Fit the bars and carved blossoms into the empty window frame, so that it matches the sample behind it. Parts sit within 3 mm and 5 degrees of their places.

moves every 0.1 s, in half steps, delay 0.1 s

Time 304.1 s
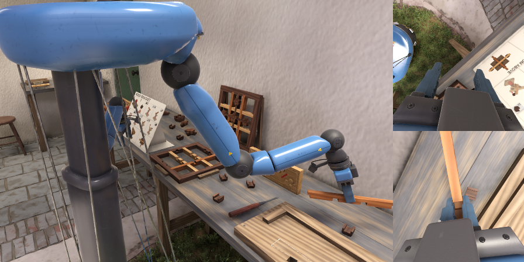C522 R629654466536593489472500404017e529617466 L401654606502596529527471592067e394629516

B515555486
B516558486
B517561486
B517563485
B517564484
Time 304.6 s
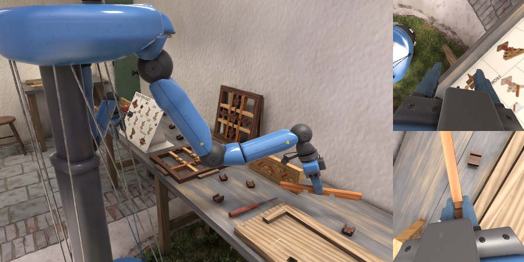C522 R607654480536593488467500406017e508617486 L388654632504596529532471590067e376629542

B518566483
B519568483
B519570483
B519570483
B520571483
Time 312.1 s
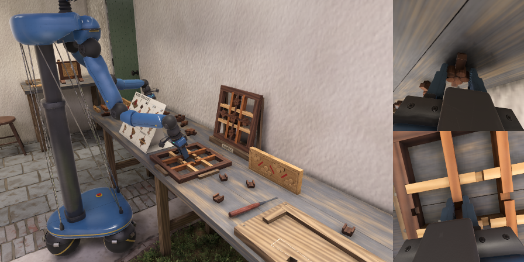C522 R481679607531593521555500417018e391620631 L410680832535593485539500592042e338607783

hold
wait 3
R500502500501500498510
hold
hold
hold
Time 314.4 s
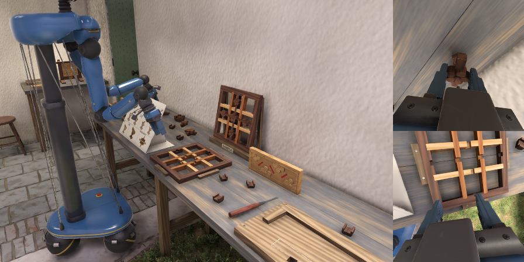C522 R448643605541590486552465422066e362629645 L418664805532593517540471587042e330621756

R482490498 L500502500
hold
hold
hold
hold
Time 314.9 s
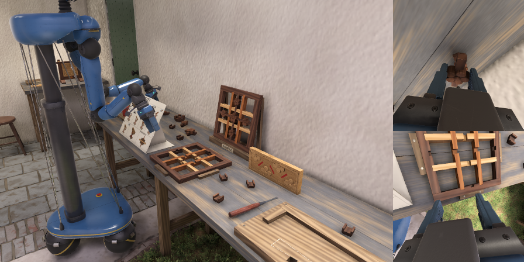C522 R442640604542589480551459424066e357629648 L418664804532593517540471587042e330621756

hold
B500505500
B500514500
R497498501 B499525500
B499535500
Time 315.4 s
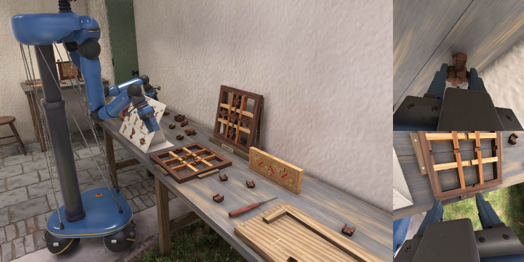C522 R441641605541589481551460424066e356629650 L417664806532593517540471587042e329621758

B499543500
B499550500
B499554500
B499557499
B499557499
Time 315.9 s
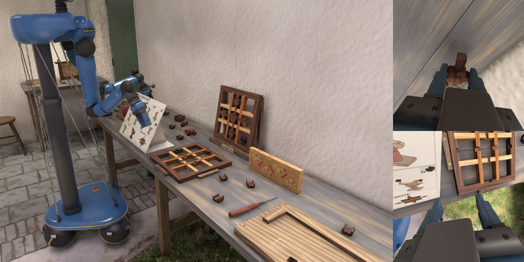C522 R427640626542589480551459424066e342629670 L403664827532593517540471587042e315621779

B499557500
B499554500
B499550500
B499543500
B500536500
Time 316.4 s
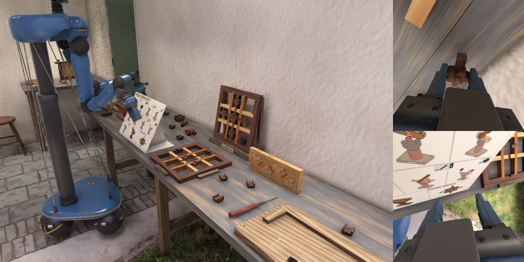C522 R410640652542589480551459424066e325629695 L386664852532593516540471587042e298621804

B500527499
B500517500
B499507500
hold
hold
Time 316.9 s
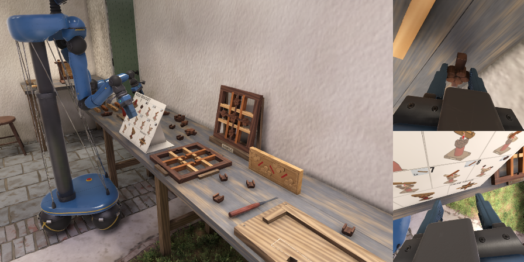C522 R402640663542589480551459424066e317629706 L379664863532593516540471587042e291621815

hold
hold
hold
hold
hold
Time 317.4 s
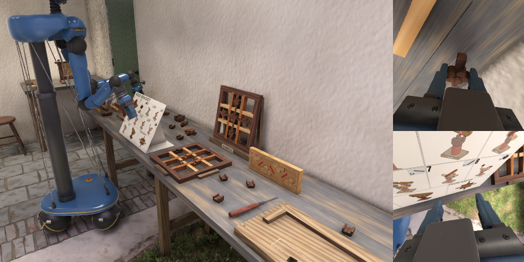C522 R403640662542589480551459424066e318629705 L379664862532593517540471587042e291621814

hold
hold
R510474495501498498500
R522446491503494497500
R545432480506488496500
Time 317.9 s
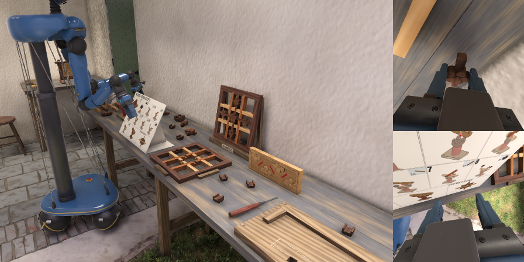C522 R403638661542589481551459424066e319629705 L379664862532593517540471587042e291621814

R568430471509484493500
R581432465510482491500
R583436464512480491500
R583436464512478491500
R582436466512480490500
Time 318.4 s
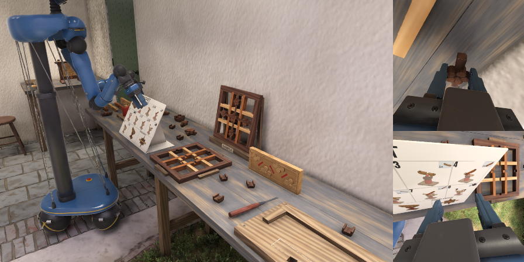C522 R421620654550587495559462429066e343623689 L379664862532593517540471587042e291621814

R584436473514480490500
R586438485513482492500
R583444513513488494500
R572456547514494497500
R545480580511502500500
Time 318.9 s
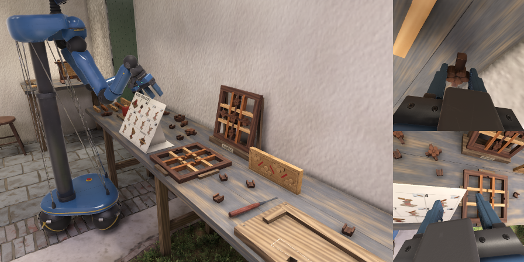C522 R445603649555582515568466436066e364609674 L379664862532593517540471587042e291621814

R519502600508510503500
R499514608505516504500
R489520607504518506500
R485524605504516506500
R486524603504516506500
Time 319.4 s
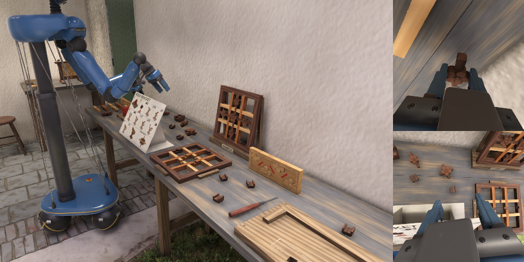C522 R450603676554583515563473427066e366612687 L379664862532593517540471587042e291621814

R486524603504516508500
R485524605504516508500
R485524607504516506500
R483524605504518506500
R483524605504516506500
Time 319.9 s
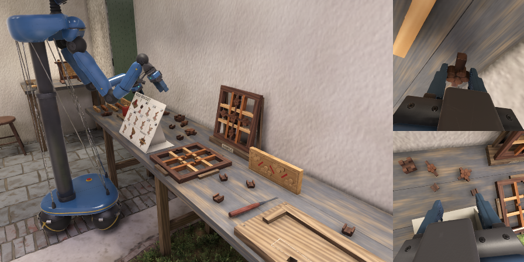C522 R446610705551585510552479417066e361618703 L379664862532593517540471587042e291621814

R486524603504516506500
R488524604504516506500
R485524605504516506500
R485522605506516506500
R485522605506516506500
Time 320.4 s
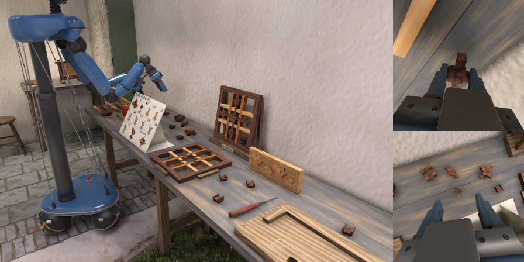C522 R442617734548588505538484409066e357619716 L379664862532593517540471587042e291621814

R485524605507516505500
R485524605507516505500
R485522605507516505500
R485522605505516504500
R485522605505516504500
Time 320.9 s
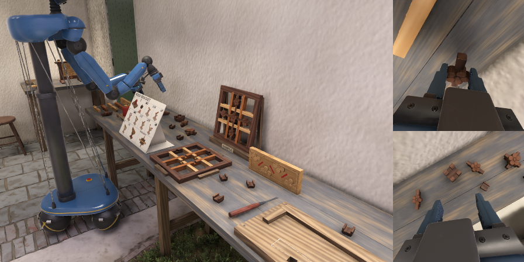C522 R438623763543590502524491403066e356617729 L379664862532593517540471587042e291621814

R485524607507516505500
R486526603507514505500
R488532598508514503500
R489548583508512503500
R491564567506510502500
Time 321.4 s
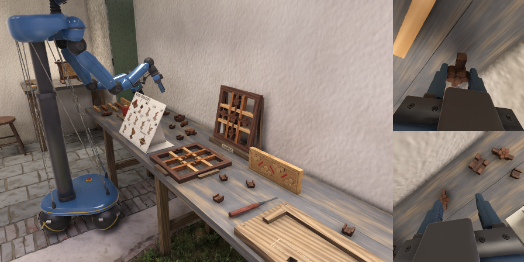C522 R435631792540592501509497400066e357611742 L379664862532593517540471587042e291621814

R493576549504506501500
R495582532504504501500
R497582520
R498582512502502501500
R499580508
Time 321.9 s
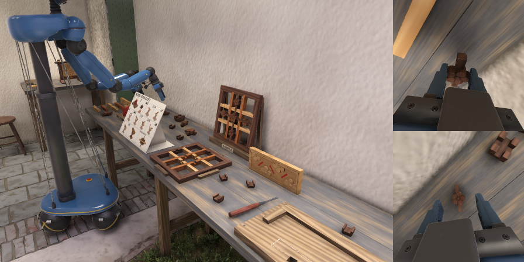C522 R433652805539592501503500400066e356610747 L379664862532593517540471587042e291621814

R498576506
R499562502
R500546500
R500524500
R498508499
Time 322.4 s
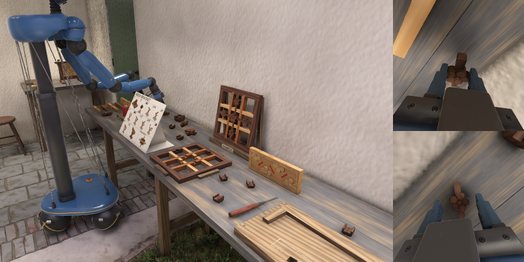C522 R433670806539592501502500400066e355609747 L379664862532593517540471587042e291621814

hold
hold
hold
hold
R501514498
R499528497500502500500
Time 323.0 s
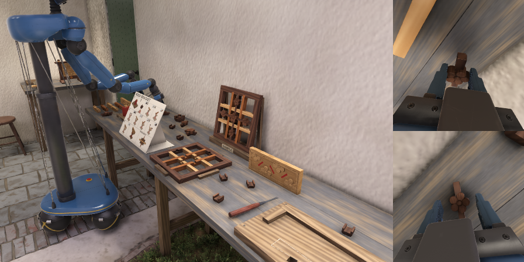C522 R432671806539592501502500400066e355609747 L379664862532593517540471587042e291621814

R498532499
R499528502500500500460
R500518500500500500460
R500508500500500500460
R498502499500500500460
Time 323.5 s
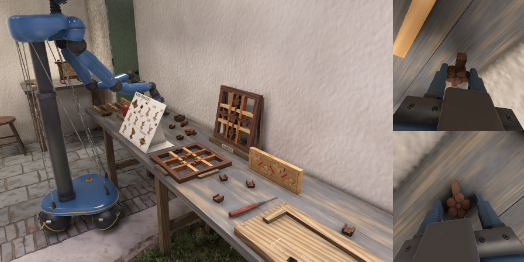C522 R432679806539592500501500400060e356608748 L379664862532593517540471587042e291621814

R500500500500500500460
R500500500500500500490
R500500500500500500490
R498500499500500500490
hold
hold
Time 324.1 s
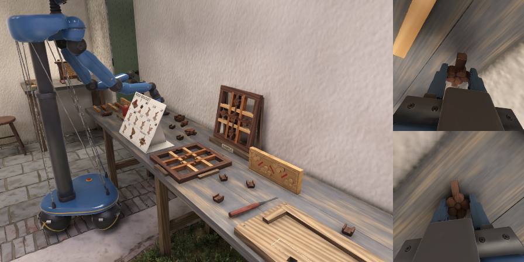C522 R432679806539592500501500400042e356608748 L379664862532593517540471587042e291621814

hold
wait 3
R501472498
R501444496500498500500
R503420486502496501500
R502408471504490501500
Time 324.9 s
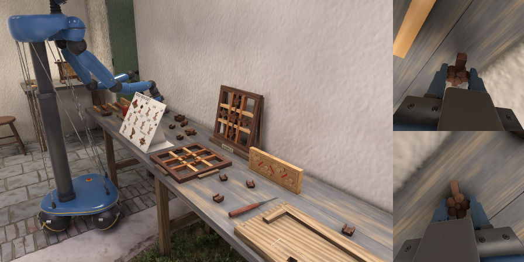C522 R432673806539592501502500400042e355609747 L379664862532593516540471587042e291621814

R506408453506484502500
R510418438508480503500
R509426427509478505500
R510430425509478505500
R510442438505480504500
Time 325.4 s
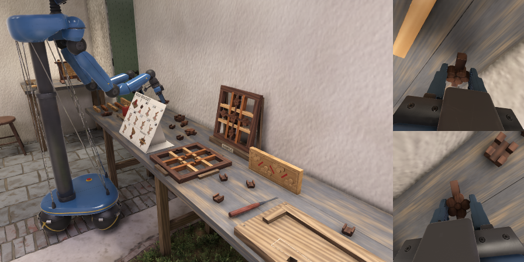C522 R434650792535593512517507402042e353616736 L379664862532593516540471587042e291621814

R506456453503484503500
R503476474
R501492492502498501500
hold
hold
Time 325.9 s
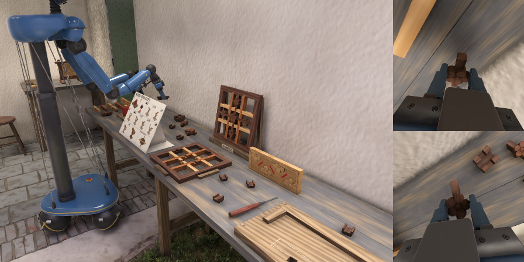C522 R435640782531593520528511405042e355617730 L379664862532593517540471587042e291621814

hold
R500490500e500490500 L500490500e500492500
R500476500e500476500 L500474500e500476500
R500460500e502462501 L500460500e500462500
R498450499e504456501 L498450499e500458500
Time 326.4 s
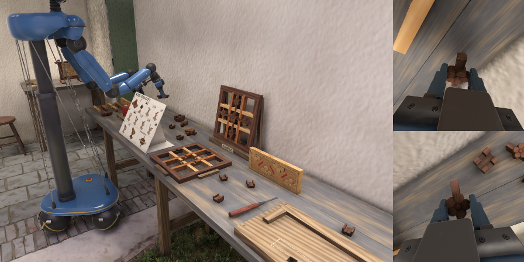C522 R435637782531593520528511405042e355615730 L380660862532593517540471587042e291619814

R498448499e504456501 L498448499e500458500
R498452499e502458501 L498454499e500458500
R500458500e500458500 L500458500e500458500
R500460500e500458500 L500460500e500458500
R500460500e500458500 L500460500e500458500
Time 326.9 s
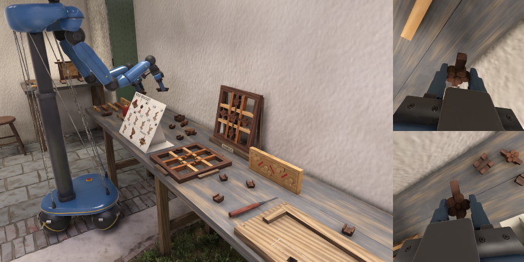C522 R435624782531593520528511405042e355603731 L379647862532593517540471587042e291607815

R500466500e498460499 L500466500e498460499
R498480499e497470497 L500480500e498470499
R499494497
hold
hold
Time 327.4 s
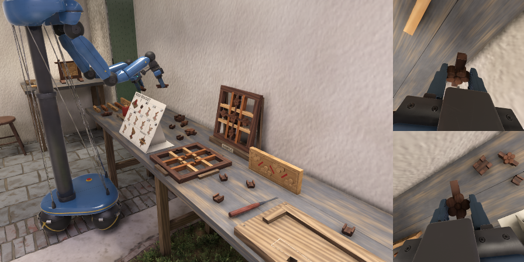C522 R435618781531593520528511405042e355594730 L379641862532593517540471587042e291598815

hold
hold
B500498499
B500492497
B501483493
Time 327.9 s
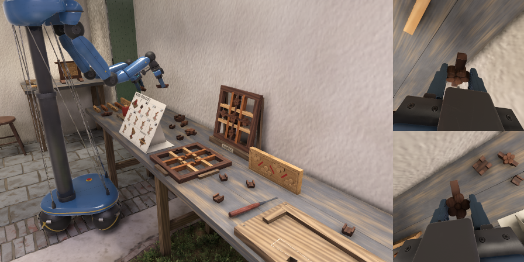C522 R436618781531593520528511405042e355595730 L380641862532593516540471587042e291598814

B502474490
B502466486
L505498491 B501458483
B501452481
L499496496 B502447479
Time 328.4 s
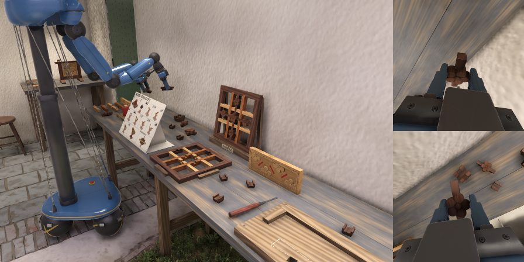C522 R450618754532593518522511403042e366595708 L398642838533593514545471584042e307599796

B502444477
B502441476
B502439476
B502439475
B502440475
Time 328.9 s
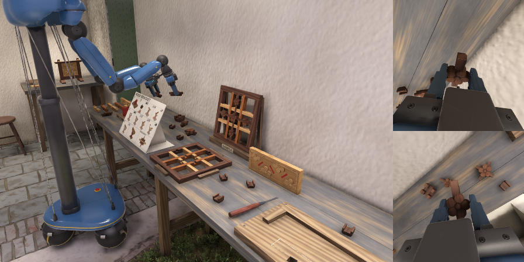C522 R466618715534593515514511402042e378595679 L422641803534593512552471580042e326599771

B501442476
B501445478
B502450480
B502457483
B501464485
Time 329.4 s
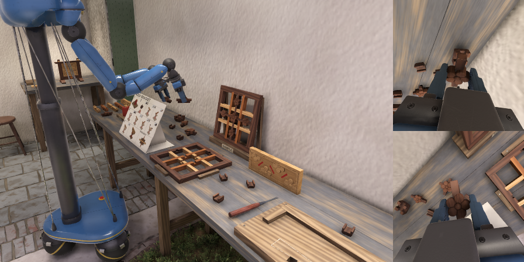C522 R480618672535593513506511401042e389595644 L444641764535593509559471576042e346598740

B501471488
B501479491
B501488495
B501495498
B502494497
